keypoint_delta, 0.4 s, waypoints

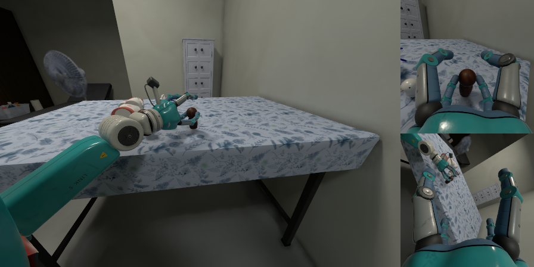R 245 -58 112, -66 7 75, 71 -25 65, 126, tips 0 -73 123, 72 0 123, 0 72 123, -72 0 123. L -35 106 430, 62 -6 78, 42 -81 -41, 59, tips 0 40 123, 41 0 123, 0 -32 125, -33 0 125. Camera 192, 0 42 91, 100 0 0

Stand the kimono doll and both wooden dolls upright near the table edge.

R500500500 L500508499498504503502497499t500500500m500503499r501500500
